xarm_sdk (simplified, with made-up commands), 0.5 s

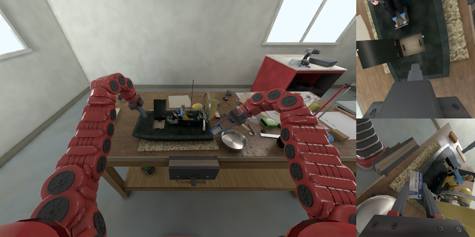R 617 -215 143, 2 65 -76, 71 52 47, 33. L 743 210 134, 20 -23 -95, -96 16 -24, 0. Camera 169 0 611, 75 0 -66, 0 -100 0
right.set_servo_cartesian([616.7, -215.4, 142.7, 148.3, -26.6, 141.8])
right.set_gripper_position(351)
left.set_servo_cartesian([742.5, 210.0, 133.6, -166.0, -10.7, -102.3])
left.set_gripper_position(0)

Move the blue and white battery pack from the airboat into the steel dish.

right.set_servo_cartesian([628.9, -287.4, 120.6, 163.7, -39.3, 105.6])
right.set_gripper_position(4)
left.set_servo_cartesian([742.6, 209.9, 133.8, -166.0, -10.8, -102.3])
